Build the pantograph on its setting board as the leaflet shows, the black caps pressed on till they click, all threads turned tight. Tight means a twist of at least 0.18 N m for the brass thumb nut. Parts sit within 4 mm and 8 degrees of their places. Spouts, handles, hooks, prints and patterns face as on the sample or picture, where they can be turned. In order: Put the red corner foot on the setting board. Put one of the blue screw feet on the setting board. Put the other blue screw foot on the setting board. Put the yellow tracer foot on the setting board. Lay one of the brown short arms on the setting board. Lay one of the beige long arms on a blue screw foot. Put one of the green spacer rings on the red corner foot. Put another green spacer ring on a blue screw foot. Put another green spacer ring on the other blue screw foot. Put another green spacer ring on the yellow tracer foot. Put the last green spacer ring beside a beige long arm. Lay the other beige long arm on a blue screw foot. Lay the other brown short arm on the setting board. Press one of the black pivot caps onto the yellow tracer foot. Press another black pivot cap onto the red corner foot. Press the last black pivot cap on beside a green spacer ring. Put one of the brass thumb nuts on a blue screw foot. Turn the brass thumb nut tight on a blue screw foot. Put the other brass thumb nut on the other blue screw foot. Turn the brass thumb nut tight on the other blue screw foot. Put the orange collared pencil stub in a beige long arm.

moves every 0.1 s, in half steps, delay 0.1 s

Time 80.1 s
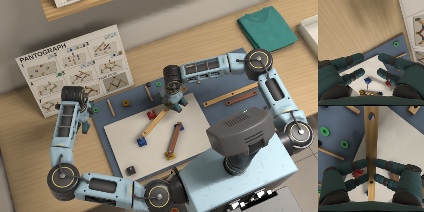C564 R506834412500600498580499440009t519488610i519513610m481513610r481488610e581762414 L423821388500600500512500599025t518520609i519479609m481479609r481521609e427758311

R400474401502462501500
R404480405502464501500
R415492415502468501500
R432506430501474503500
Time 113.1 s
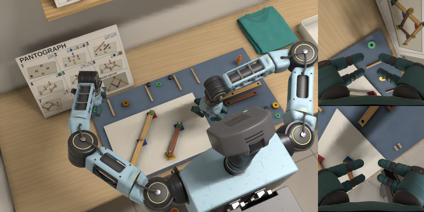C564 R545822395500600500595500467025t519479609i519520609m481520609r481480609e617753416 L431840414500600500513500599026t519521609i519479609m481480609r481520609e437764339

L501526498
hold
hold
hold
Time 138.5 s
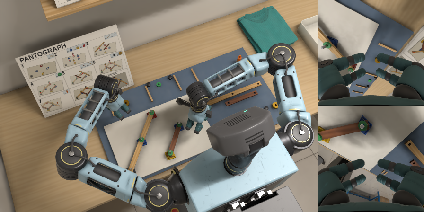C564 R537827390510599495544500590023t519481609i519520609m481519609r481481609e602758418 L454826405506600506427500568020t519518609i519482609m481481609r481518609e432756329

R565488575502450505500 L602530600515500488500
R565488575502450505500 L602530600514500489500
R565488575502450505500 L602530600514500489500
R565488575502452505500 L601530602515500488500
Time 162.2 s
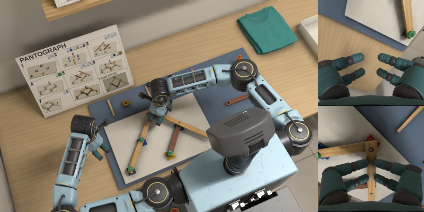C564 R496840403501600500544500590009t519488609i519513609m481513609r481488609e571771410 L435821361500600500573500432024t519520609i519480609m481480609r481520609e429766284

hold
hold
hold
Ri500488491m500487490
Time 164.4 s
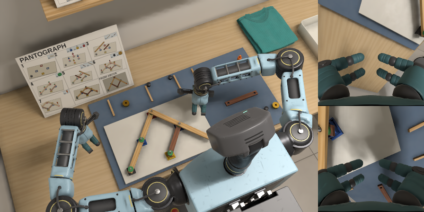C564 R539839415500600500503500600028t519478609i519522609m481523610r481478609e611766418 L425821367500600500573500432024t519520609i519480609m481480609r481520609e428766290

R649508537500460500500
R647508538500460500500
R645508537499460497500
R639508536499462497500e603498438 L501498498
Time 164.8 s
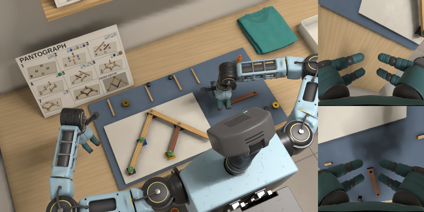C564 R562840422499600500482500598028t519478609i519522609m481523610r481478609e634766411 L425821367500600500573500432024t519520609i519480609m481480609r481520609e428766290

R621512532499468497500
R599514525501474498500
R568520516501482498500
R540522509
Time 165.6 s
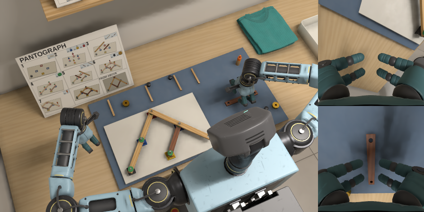C564 R584845428500600500462500593028t519478609i519522609m481523610r481478609e651767399 L425821367500600500573500432024t519520609i519480609m481480609r481520609e428766291

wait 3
R501498498
hold
hold
R501510498500498500500
R501520498
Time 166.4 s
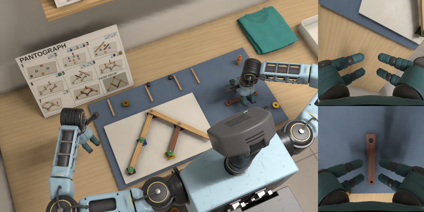C564 R584845428500600500462500593028t519478609i519522609m481523610r481478609e651767399 L425821367500600500573500432024t519520609i519480609m481480609r481520609e428766291

R501534498
R501538498
R501536498
R501530498
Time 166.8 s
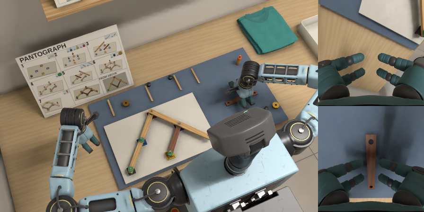C564 R584850428500600500461500592028t519478609i519522609m481523610r481478609e650768400 L425821367500600500573500432024t519520609i519480609m481480609r481520609e428766291

hold
hold
hold
hold
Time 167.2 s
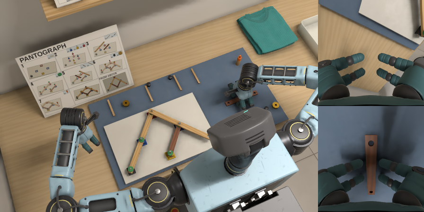C564 R584853428500600500461500592028t519478609i519522609m481523610r481478609e649769401 L425821367500600500573500432024t519520609i519480609m481480609r481520609e428766291

hold
Rt500505501i500495500m500495500r500505500
hold
Ri500495500m500495500r500505500
Rt500505500i500495500m500495500r500505500
Rt500505500i500495500m500495500r500505500
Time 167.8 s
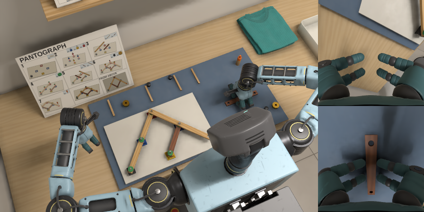C564 R584853428500600500461500592020t519482610i519518609m481519609r481482609e649769401 L425821367500600500573500432024t519520609i519480609m481480609r481520609e428766291

R501500498t500505500i500495500m500495500r500505500
Rt500505500i500495500m500495500r500505500
Rt500500499i500501500m500500499r500505500
Rt500503498i500495497m500495497r500504497
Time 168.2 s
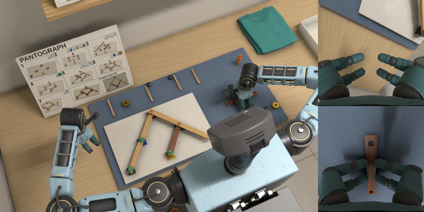C564 R583853428500600500461500592010t519487610i519514609m481514609r481487609e650769401 L425821367500600500573500432024t519520609i519480609m481480609r481520609e428766291

Rt500504497m500495496r500505496
R501496498i500493496m500494496r500505496
R501484498m500493496r500506496
R494466495500502500500t500505497i500492495
R482450487500504500500m500492495r500507495
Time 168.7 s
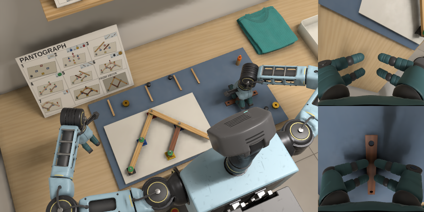C564 R584852427500600500461500592009t519488609i519514609m481513609r481488609e650769401 L425821368500600500573500432024t519520609i519480609m481480609r481520609e428766291

R462442477500510500500i500491494
R440444463500516500500t500506496m500491494r500508494
R420454451500520500500e450484542
R403464440500526500500t500507495i500489493m500490493r500510493e427484551
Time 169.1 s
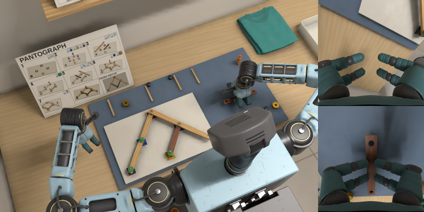C564 R579844425500600500465500594009t519488609i519514609m481513609r481488609e648768402 L425821367500600500573500432024t519520609i519480609m481480609r481520609e428766291

R391472432500528500500
R382476427499530502500t500508495i500488492m500488492r500511492
R379478424499530502500
R379480424499532502500
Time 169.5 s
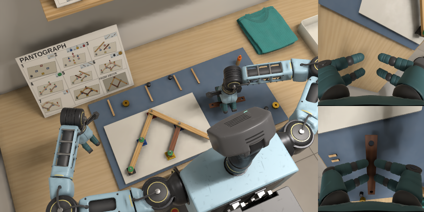C564 R562839415501600500479500598009t519488609i519514609m481513609r481488609e636765410 L425821367500600500573500432024t519520609i519480609m481480609r481520609e428766291

R379480424499532502500
R378480423499532502500t500508494i500487491m500488491e363496527
R378482423499532502500
R378480423499532502500
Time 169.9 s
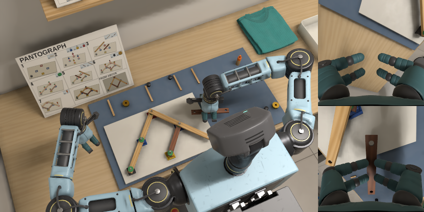C564 R543836403501600500497500600009t519488609i519514609m481513609r481488609e616765417 L425821367500600500573500432024t519520609i519480609m481480609r481520609e428766291

R378480423499532502500
R379480426499532502500
R379482426501532503500
R379480426501532503500
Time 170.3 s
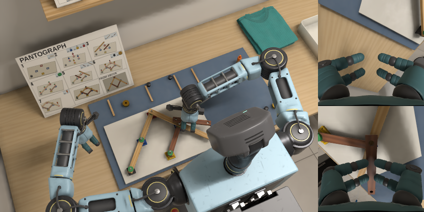C564 R523833392501600500514500599009t519488609i519514609m481513609r481488609e593765417 L424821367500600500573500432024t519520609i519480609m481480609r481520609e428766291

R379482424501532503500
R382484427501532503500
R391492432499528502500
R403504440501526503500
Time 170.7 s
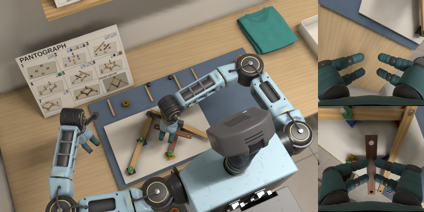C564 R504830380501600500531499595009t519488609i519514609m481513609r481488609e572765410 L424821367500600500573500432024t519520609i519480609m481480609r481520609e428766291

R425516453500520504500
R453526469
R478526487
hold
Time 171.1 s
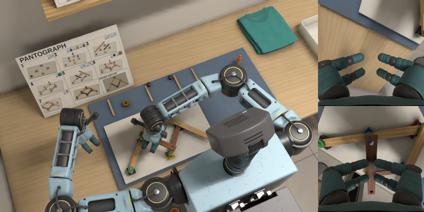C564 R490832371501600500542500591009t519488609i519514609m481513609r481488609e560767402 L424821367500600500573500432024t519520609i519480609m481480609r481520609e428766291

R500508500
hold
hold
hold
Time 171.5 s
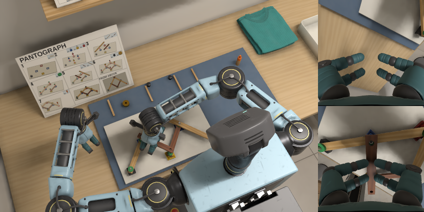C564 R489834371500600500543500590009t519488609i519514609m481513609r481488609e559768401 L425821367500600500573500432024t519520609i519480609m481480609r481520609e428766291

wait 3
R503506499500502500500
R501512498
R501516498
R501516498
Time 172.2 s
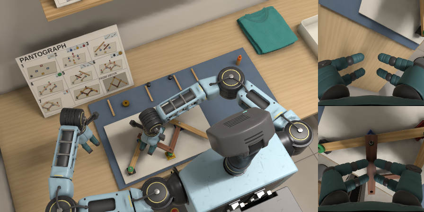C564 R489835371500600500544500590009t519488609i519514609m481513609r481488609e559769401 L425821367500600500573500432024t519520609i519480609m481480609r481520609e428766291

R503514499
R503512499
R503508499i500487490r500510493
hold
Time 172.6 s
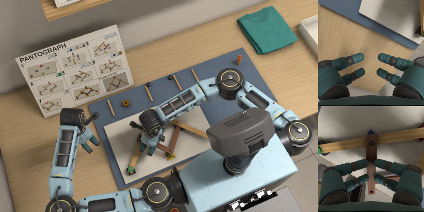C564 R489838371500600500544500590009t519488609i519514609m481513609r481488609e558770400 L425821367500600500573500432024t519520609i519480609m481480609r481520609e428766291

R503502499
hold
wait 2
R503508499
R503516499
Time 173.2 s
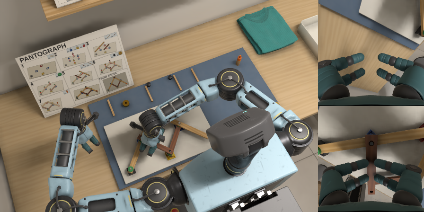C564 R489838371500600500544500590009t519488609i519514609m481513609r481488609e558771400 L425821367500600500573500432024t519520609i519480609m481480609r481520609e428766291

R503520499
R503520499
hold
hold
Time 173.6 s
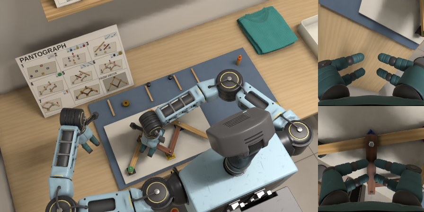C564 R489841371500600500544500590009t519488609i519514609m481513609r481488609e558772400 L425821367500600500573500432024t519520609i519480609m481480609r481520609e428766291

hold
hold
Rt500506496i500490492m500490493r500508495 L496494496
R503496499t500502499i500496498m500496498r500503499 L488492492
R503486499t500499500i500501500m500501500r500499500 L482494491
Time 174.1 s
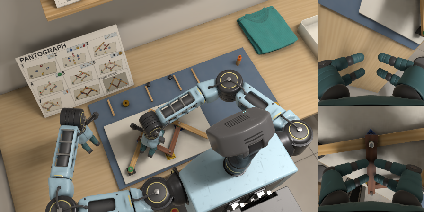C564 R489842371500600500544500590009t519488609i519514609m481513609r481488609e558772400 L425821367500600500573500432024t519520609i519480609m481480609r481520609e428766291

R504474500500502500500t500497500i500504500m500504500r500497500 L484500492
R521462508500508500500t500494500i500506500m500506500r500494500 L489502495
R541460516500518500500t500492500i500507500m500507500r500492500
R571468529500530500500 L501500498
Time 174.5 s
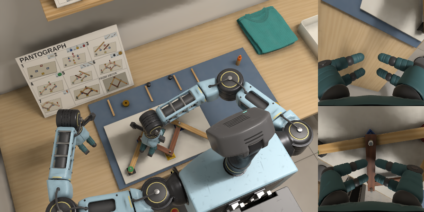C564 R489839371500600500545500589014t519485609i519516609m481516609r481486609e559771401 L421821366500600500573500432024t519520609i519480609m481480609r481520609e428766290

R592478540500540500500
R606490547500548500500i500501500
R612498549499552497500
R613504550499552497500
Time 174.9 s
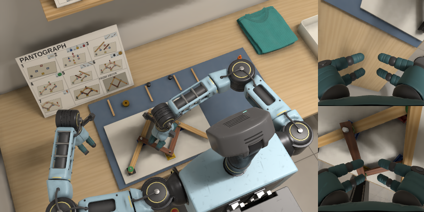C564 R501835377499600500561501579025t519479609i519521609m481521609r481480609e570768409 L421821366500600500573500432024t519520609i519480609m481480609r481520609e428766289

R613506550499552497500
R613506552499552497500
R613504552499552497500
R613506552499554497500e619492517
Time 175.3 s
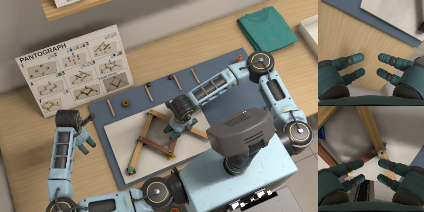C564 R518836385499600500581501559025t519479609i519521609m481521609r481479609e588767416 L421821366500600500573500432024t519520609i519480609m481480609r481520609e428766289

R613506552501554498500e619492508
R613506552501554498500e622490498
R615506551501552498500
R615506551499552497500
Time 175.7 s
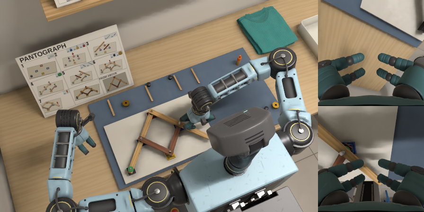C564 R536836394499600500594501534025t519479609i519521609m481521609r481479609e607765418 L421821366500600500573500432024t519520609i519480609m481480609r481520609e428766289

R614506549499552497500
R614506549499552497500
R615506547501552498500
R616506545501552498500
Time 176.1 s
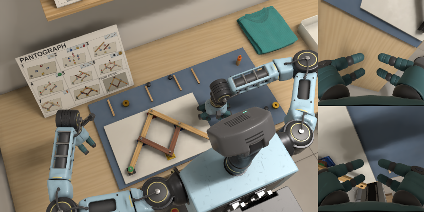C564 R553837402500600500600500506025t519479609i519521609m481521609r481479609e627765414 L421821366500600500573500432024t519520609i519480609m481480609r481520609e428766289

R618506541501552498500
R620504538501554498500
R622504532501554498500
R626506525501552498500
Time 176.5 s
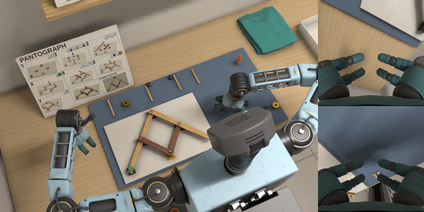C564 R571838409500600500597500477025t519479609i519521609m481521609r481479609e646766404 L421821366500600500573500432024t519520609i519480609m481480609r481520609e428766289

R630506518500552500500
R633508507498552499500
R632508499499550497500
R617510494499544497500
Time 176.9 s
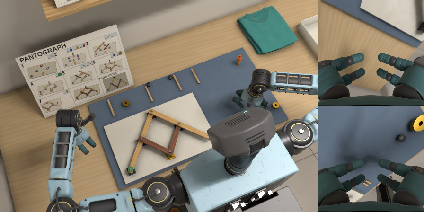C564 R591839413499600500587501450025t519479609i519521609m481521609r481479609e662768386 L421821366500600500573500432024t519520609i519480609m481480609r481520609e428766289

R598514493501536498500e537508404
R565518495501524498500
R538522497
hold
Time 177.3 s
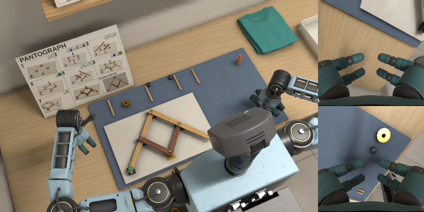C564 R608841412499600500574500433025t519479609i519521609m481521609r481479609e670769370 L421821366500600500573500432024t519520609i519480609m481480609r481520609e428766290

R508510497
hold
hold
R501500498
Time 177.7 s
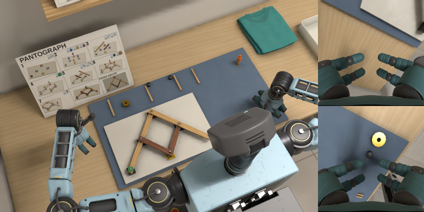C564 R610843412500600500573500432025t519479609i519521609m481521609r481479609e670769369 L421821366500600500573500432024t519520609i519480609m481480609r481520609e428766290

hold
hold
hold
hold
R498500499
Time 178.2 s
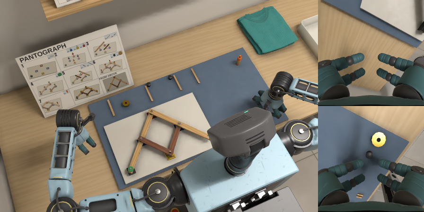C564 R610843412500600500573500432025t519479609i519521609m481521609r481479609e670769369 L421821366500600500573500432024t519520609i519480609m481480609r481520609e428766290

hold
hold
hold
hold
hold
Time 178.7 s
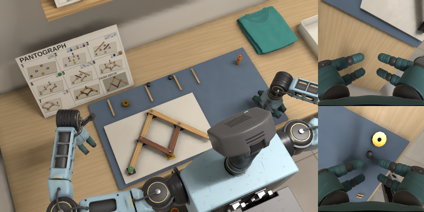C564 R609843412500600500573500432025t519479609i519521609m481521609r481479609e670769369 L421821366500600500573500432024t519520609i519480609m481480609r481520609e428766290

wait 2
R498508499t500501500i500499500m500499500
R497520501
R496532500
R497538501
R498536499
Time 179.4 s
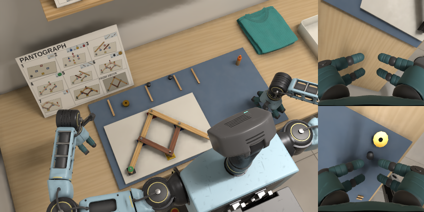C564 R609845412500600500573500432024t519480609i519520609m481520609r481479609e669769371 L421821366500600500573500432024t519520609i519480609m481480609r481520609e428766290

R501530498
hold
hold
hold
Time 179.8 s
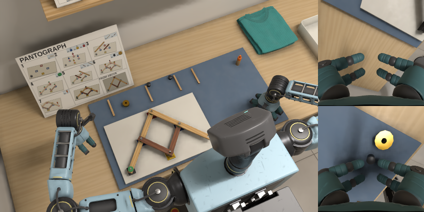C564 R609851412500600500573500432023t519480609i519520609m481520609r481479609e669769373 L421821366500600500573500432024t519520609i519480609m481480609r481520609e428766290

hold
Rt500505500i500495500m500495500r500505500
hold
Rt500505500i500495500m500495500r500505500
Rt500505500i500495500m500495500r500505500
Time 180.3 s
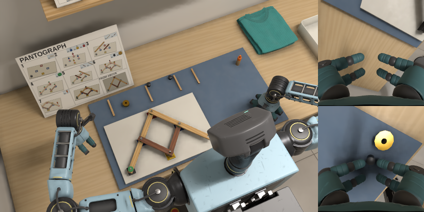C564 R609851412500600500573500432017t519484609i519517609m481517609r481482609e669769373 L421821366500600500573500432024t519520609i519480609m481480609r481520609e428766290

Rt500505500i500495500m500495500r500505500
Rt500505500i500495500m500495500r500505500
Rt500505500i500495500m500495500r500505500
Rt500499500i500500499m500495500r500505500
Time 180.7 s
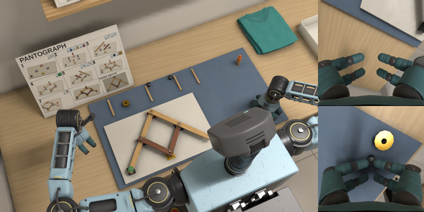C564 R609851412500600500573500432008t519489609i519512609m481512609r481488609e669769373 L421821366500600500573500432024t519520609i519480609m481480609r481520609e428766290

R501502498t500500499i500500499m500495500r500505500
Rm500495500r500505500
Rt500502499i500498499m500499499r500501499
Rt500504498i500495497m500497497r500503497
